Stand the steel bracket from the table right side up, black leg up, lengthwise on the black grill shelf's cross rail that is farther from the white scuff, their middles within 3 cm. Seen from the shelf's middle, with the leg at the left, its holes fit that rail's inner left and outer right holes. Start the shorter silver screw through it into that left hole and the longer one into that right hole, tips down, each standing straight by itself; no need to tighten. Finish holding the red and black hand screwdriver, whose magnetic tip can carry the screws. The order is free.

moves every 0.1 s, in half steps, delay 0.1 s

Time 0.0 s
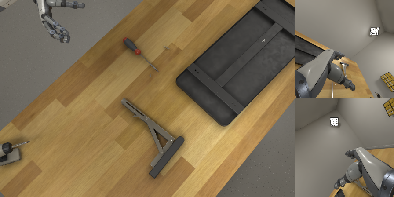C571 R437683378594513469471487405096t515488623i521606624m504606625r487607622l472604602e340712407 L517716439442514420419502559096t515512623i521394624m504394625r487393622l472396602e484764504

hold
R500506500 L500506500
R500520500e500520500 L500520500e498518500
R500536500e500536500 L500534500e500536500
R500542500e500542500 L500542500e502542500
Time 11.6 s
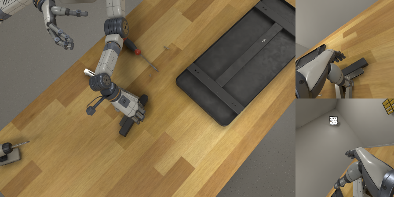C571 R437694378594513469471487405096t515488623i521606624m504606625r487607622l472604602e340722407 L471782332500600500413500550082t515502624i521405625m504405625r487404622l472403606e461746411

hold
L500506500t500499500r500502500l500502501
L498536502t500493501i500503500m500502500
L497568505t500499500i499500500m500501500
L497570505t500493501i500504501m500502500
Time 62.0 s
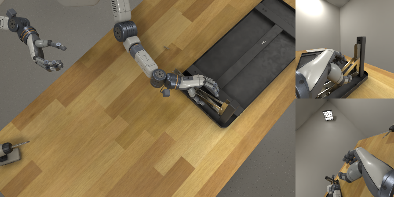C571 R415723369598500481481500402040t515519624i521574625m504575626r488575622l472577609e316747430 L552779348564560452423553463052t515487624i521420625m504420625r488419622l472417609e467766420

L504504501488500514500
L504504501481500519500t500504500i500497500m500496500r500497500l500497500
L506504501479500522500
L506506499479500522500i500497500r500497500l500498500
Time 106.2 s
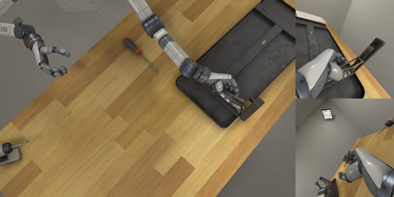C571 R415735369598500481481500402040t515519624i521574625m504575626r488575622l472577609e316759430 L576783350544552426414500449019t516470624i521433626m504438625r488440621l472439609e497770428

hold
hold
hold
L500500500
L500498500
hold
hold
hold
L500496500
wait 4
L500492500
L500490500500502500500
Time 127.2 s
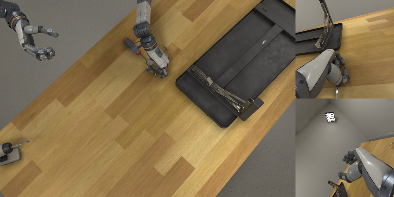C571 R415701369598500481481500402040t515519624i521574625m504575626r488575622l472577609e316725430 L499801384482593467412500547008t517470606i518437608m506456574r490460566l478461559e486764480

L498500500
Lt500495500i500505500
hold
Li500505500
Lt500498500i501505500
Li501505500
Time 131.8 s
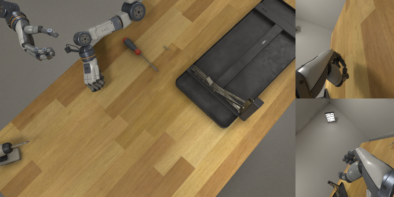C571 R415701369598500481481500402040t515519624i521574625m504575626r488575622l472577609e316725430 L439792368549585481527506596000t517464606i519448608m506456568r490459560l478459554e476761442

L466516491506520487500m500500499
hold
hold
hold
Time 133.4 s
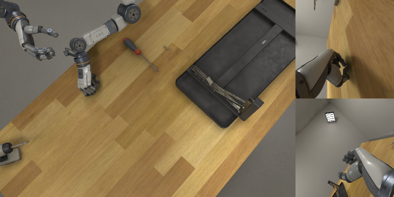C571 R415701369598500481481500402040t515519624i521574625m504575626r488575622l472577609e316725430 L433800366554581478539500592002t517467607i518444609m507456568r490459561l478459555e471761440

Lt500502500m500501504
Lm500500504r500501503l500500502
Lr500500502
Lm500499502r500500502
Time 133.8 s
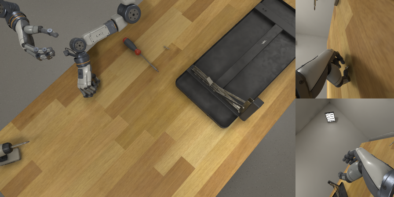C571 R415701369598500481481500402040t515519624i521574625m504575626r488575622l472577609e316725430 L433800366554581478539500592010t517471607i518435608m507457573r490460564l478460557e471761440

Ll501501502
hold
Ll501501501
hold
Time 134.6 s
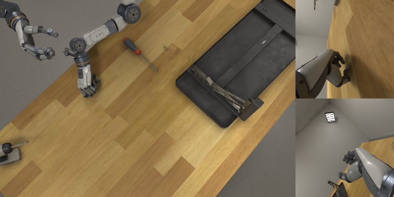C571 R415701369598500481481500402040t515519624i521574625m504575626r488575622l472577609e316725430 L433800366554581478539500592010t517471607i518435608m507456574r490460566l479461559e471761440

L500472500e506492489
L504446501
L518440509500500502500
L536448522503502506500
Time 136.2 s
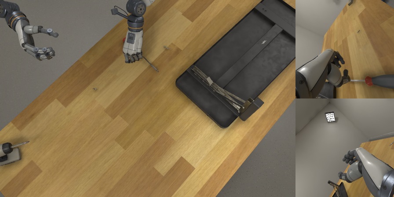C571 R415701369598500481481500402040t515519624i521574625m504575626r488575622l472577609e316725430 L479779397523597490543499590011t517471607i518435608m507456574r490460566l479461559e522725474

L532512519503502508500e519354466
L543518527506502509500e502348461
L561524537506500511500
L576528544507500515500
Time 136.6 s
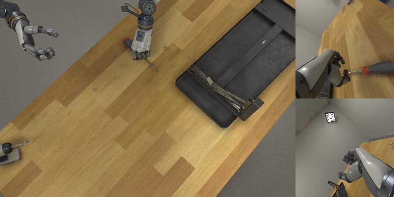C571 R415702369598500481481500402040t515519624i521574625m504575626r488575622l472577609e316725430 L488783402517598492545499590011t517471607i518435608m507456574r490460566l479461559e526697469

L581532551509502517500
L584538557509502517500
L584538557509502517500
L571532549509502515500
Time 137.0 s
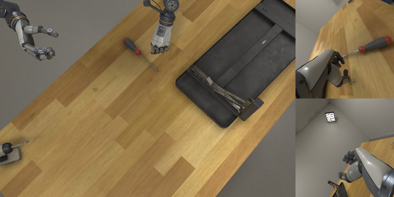C571 R415701369598500481481500402040t515519624i521574625m504575626r488575622l472577609e316725430 L508791415503600498546500589011t517471607i518435608m507456574r490460566l479461559e525688474

L537518526
L507506507502500502500
hold
L498500500500500500500
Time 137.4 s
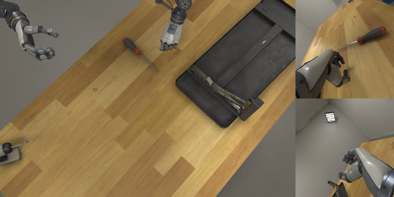C571 R415701369598500481481500402040t515519624i521574625m504575626r488575622l472577609e316725430 L512793419500600500546500589011t517471607i518435608m507456574r490460566l479461559e525689474

hold
hold
hold
L504516497500502500500t500499500i500502500
L507532495500504500500t500497499i500502499m500500499r500500499l500500499
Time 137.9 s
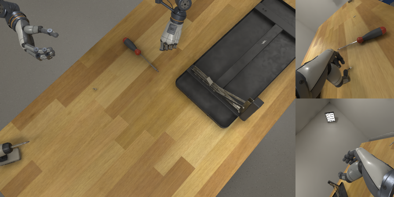C571 R415701369598500481481500402040t515519624i521574625m504575626r488575622l472577609e316725430 L512794419500600500546500589010t517471607i518435608m507456574r490460566l479461559e525690474

L506532497t500499500i500501500m499500500r500500501l500500501
L504524497t500498499i500502499m500500499r500500499l500500499
L502520498t500498499i500503499m500500497r500500497l500500497
L500516500t500500499i500501500m500500501r500499500l500501500
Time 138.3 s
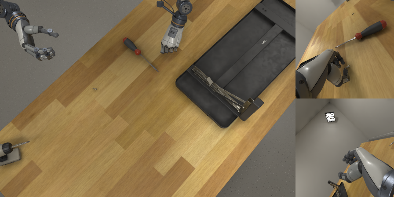C571 R415701369598500481481500402040t515519624i521574625m504575626r488575622l472577609e316725430 L513799418500600500548500588008t517469606i518437607m506456573r490460566l479461559e526695473

L500508500t500501501i500499501r500500501l500500501
Lm500500502
Lm500500501
hold
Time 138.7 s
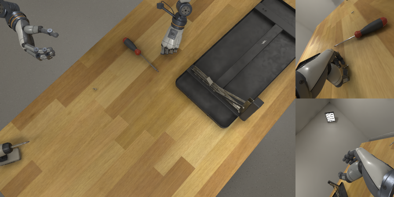C571 R415701369598500481481500402040t515519624i521574625m504575626r488575622l472577609e316725430 L513802418500600500548500588008t517469607i518437608m506456574r490460566l479461559e526697473

hold
L500502500
Lt500495500i500505500
hold
Li500505500
Li501505500
Lt500499500i501505500
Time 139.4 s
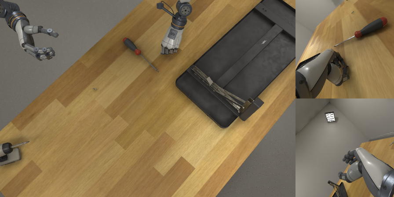C571 R415701369598500481481500402040t515519624i521574625m504575626r488575622l472577609e316725430 L513802418500600500548500588001t517465607i518441608m506457574r490460566l479461559e526697473

Lt500499500i501505500
Lt500498500i500505500
Lt500497500
Lt500501499i499500500
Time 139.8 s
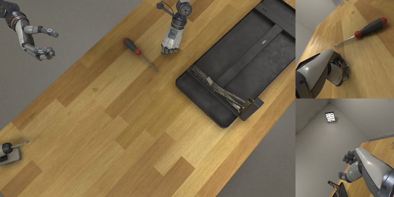C571 R415701369598500481481500402040t515519624i521574625m504575626r488575622l472577609e316725430 L513802418500600500548500588000t517463607i519447608m506457574r490460566l479461559e526697473

Lt500499498i500502499m500500499r500500499
Lt501498498i501503498m500500497r500500497l501500497
hold
Lt501497499i501503499m500500497r500500497
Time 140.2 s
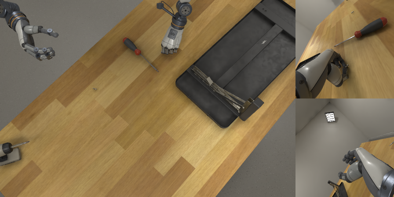C571 R415701369598500481481500402040t515519624i521574625m504575626r488575622l472577609e316725430 L513802418500600500548500588000t518463606i519448607m506457572r490460564l479461558e526697473

Lt500497499m500500497r500500497l500500498
L500502500m500500497l500500498
L500500500t500497499m500500497r500500497l500500498
L500496500m500500497r500499498l500499498
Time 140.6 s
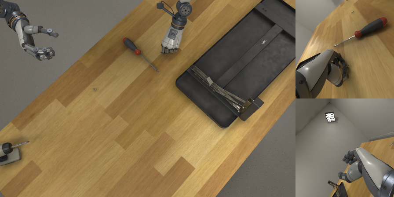C571 R415701369598500481481500402040t515519624i521574625m504575626r488575622l472577609e316725430 L513802418500600500548500588000t518463606i520448607m506456569r490460561l479461555e526697473

L500490500i500504498m500500497
L500482500
L500476500t500496499m500499498r499499499l500499499
L500472500
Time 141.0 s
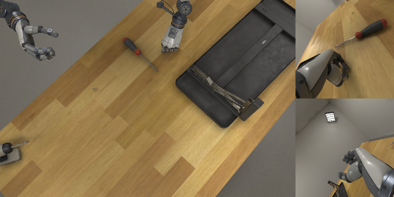C571 R415701369598500481481500402040t515519624i521574625m504575626r488575622l472577609e316725430 L513799418500600500548500588000t518463606i519448608m506456565r491459559l479460553e526694473

L500474500
L500484500r500499499
hold
hold
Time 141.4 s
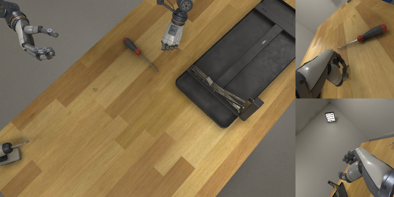C571 R415701369598500481481500402040t515519624i521574625m504575626r488575622l472577609e316725430 L514794418500600500548500588000t517462606i519448608m506455564r490459558l478459553e525690473

hold
hold
Le501506508
hold
Le502512512
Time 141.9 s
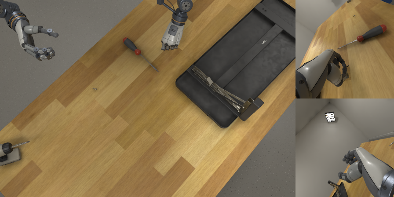C571 R415701369598500481481500402040t515519624i521574625m504575626r488575622l472577609e316725430 L513794418500600500548500588000t517462606i519448608m506455564r490458558l478459552e525691474

hold
Le501508516
hold
L493496497500504500500e500506512
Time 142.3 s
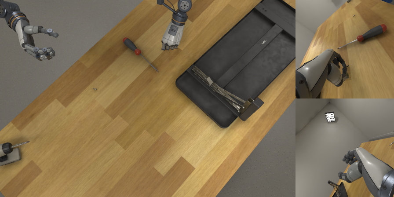C571 R415701369598500481481500402040t515519624i521574625m504575626r488575622l472577609e316725430 L514795418500600500548500588000t517462606i519448608m506455564r490458558l478459552e525692476

L474484490500514500500
L452474478500524500500
L437476474500532500500
L426482470500536502500
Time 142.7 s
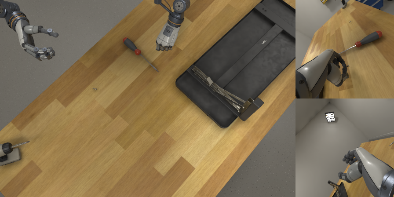C571 R415701369598500481481500402040t515519624i521574625m504575626r488575622l472577609e316725430 L506791415500600500559500581000t517462606i519448608m506455564r490458558l478459552e525692476

R500500500 L419488467500540502500e505540479
L413494466500544500500
L415496463498544500500
L419496461498542498500e489626486
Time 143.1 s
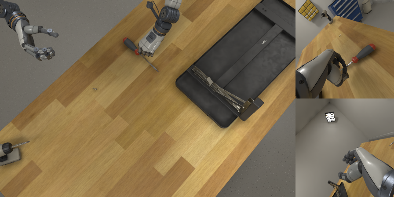C571 R415701369598500481481500402040t515519624i521574625m504575626r488575622l472577609e316725430 L488789407499600501581500558000t517462606i519448608m506455564r490458558l478459552e526701472

L420496458498542498500
L423496462500542498500
L444496469500538498500
L477490473498526498500
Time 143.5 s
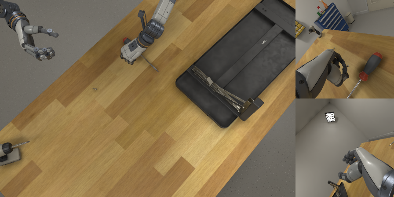C571 R415701369598500481481500402040t515519624i521574625m504575626r488575622l472577609e316725430 L471788399500600500595500531000t517462606i519448608m506455564r490458557l478459552e521727464

L523482480493504497500
L563478488491486493500
L586478494493478493500
L593480497493474495500
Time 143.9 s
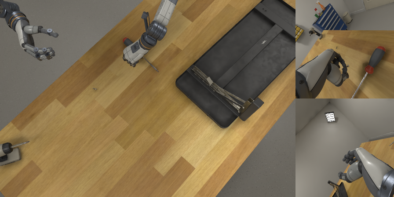C571 R415701369598500481481500402040t515519624i521574625m504575626r488575622l472577609e316725430 L479784395504600496595497530000t517462606i519448608m506455564r490458557l478459552e521727462

L598482506492472499500
L598488518492470503500
L582502529495470509500
L562520534498470514500
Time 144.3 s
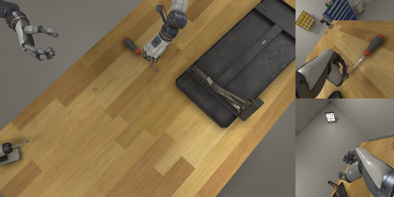C571 R415701369598500481481500402040t515519624i521574625m504575626r488575622l472577609e316725430 L500781397505600491586500550000t517462606i519448608m506455564r490458557l478459552e526710470

L521540531500476522500
L482554525501486528500
L441556512503498530500
L419550499503506528500
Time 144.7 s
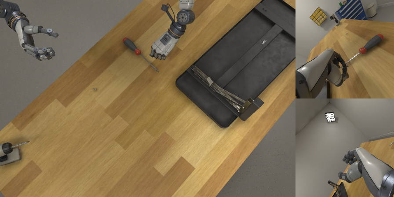C571 R415701369598500481481500402040t515519624i521574625m504575626r488575622l472577609e316725430 L501790404488599492577514562000t517462606i519448608m506455564r490458557l478459552e526703472

L407538491502514524500
L404530485501520518500e480582479
L402522482500524514500e476570465
L401516478500528510500
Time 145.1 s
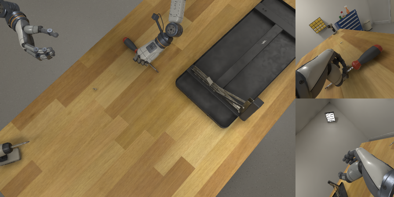C571 R415701369598500481481500402040t515519624i521574625m504575626r488575622l472577609e316725430 L480798401471596495580527553000t517462606i519448608m506455564r490458557l478459552e523722470

L401518480501532506500
L402520482501534504500t501498500i501505497
L408518483498536498500t501497499i501504498
L412516484494540491500
